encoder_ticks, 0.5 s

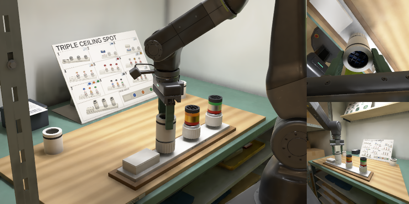R joints -25 18 108 0 54 -38, 405 89 138, 0 0 -100, 89 -46 0, 55. Torso joints 469. Base. Camera -293 792 574, 68 -64 -36, -68 -73 1
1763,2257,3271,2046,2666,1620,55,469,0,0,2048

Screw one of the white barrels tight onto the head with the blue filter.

1764,2258,3272,2049,2664,2284,51,468,0,0,2048
